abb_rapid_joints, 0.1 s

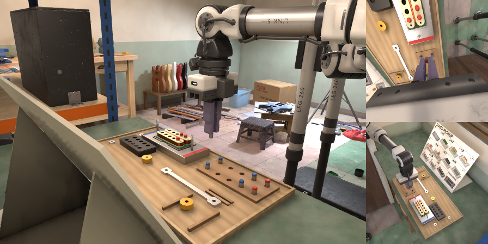R joints -44 101 83 125 77 90 9, 601 -128 103, 0 1 -100, -100 2 0, 8. Torso joints 647. Camera 1039 275 316, -62 -71 -32, -76 65 1
MoveAbsJ [-44.4,101.3,82.7,125.5,76.5,89.8,9.2], vmax, fine, tool0;
g_MoveTo 7.9;
Set_torso [647.4];

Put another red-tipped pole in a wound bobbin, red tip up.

MoveAbsJ [-35.8,102.0,84.3,120.6,76.9,88.9,5.6], vmax, fine, tool0;
g_MoveTo 0.0;
